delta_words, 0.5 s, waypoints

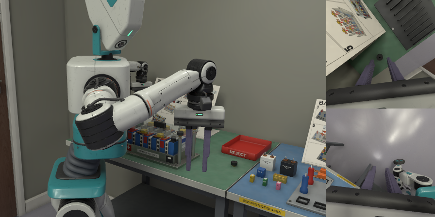R 101 372 862, 0 100 0, -100 0 9, 32. L -124 504 2023, -1 100 0, -91 -1 -41, 44. Base. Camera 1399, 1 24 97, 100 -3 0

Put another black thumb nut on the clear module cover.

R right 0 tipaway 0 L right 3 down 59 tipaway 0 B500500500
